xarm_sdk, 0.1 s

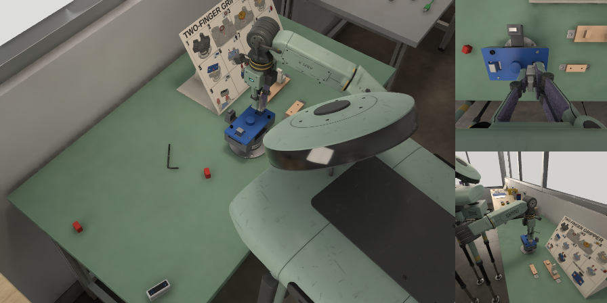R 547 -225 159, 0 1 -100, 19 -98 -1, 13. Base. Camera -106 454 1173, 45 -39 -80, -65 -76 0
arm.set_servo_cartesian([547.4, -225.1, 159.1, -179.6, 0.1, 11.2])
arm.set_gripper_position(92)
base.move(0.0, 0.0, 0.0)

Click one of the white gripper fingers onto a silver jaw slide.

arm.set_servo_cartesian([547.5, -226.1, 154.8, -179.1, -0.1, 10.8])
arm.set_gripper_position(0)
base.move(0.0, -0.2, 0.0)
